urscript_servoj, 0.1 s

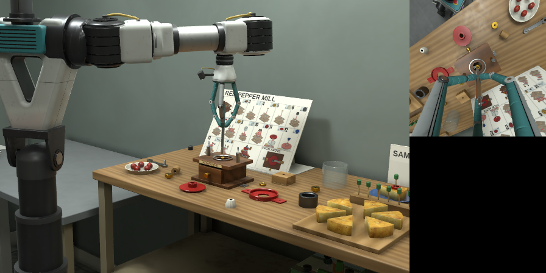R joints 96 62 -99 103 92 -86 38, 565 -379 200, 0 0 -100, 100 5 0, 4, tips 0 -8 198, 7 4 199, -7 5 199. Torso joints 507. Base. Camera -1251 -803 566, 94 25 -21, 26 -96 1
servoj([1.6817, 1.0900, -1.7194, 1.7992, 1.6037, -1.5063, 0.6575])
rq_move(250)
set_thumb([0.000, -0.008, 0.198])
set_index([0.007, 0.004, 0.199])
set_middle([-0.007, 0.005, 0.199])
set_torso([0.507])
set_base([0.000, 0.000, 0.0000])

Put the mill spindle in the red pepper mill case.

servoj([1.6717, 1.1074, -1.7227, 1.8288, 1.5765, -1.4807, 0.6928])
rq_move(248)
set_thumb([0.000, 0.005, 0.194])
set_index([-0.010, -0.005, 0.191])
set_middle([0.010, -0.006, 0.191])
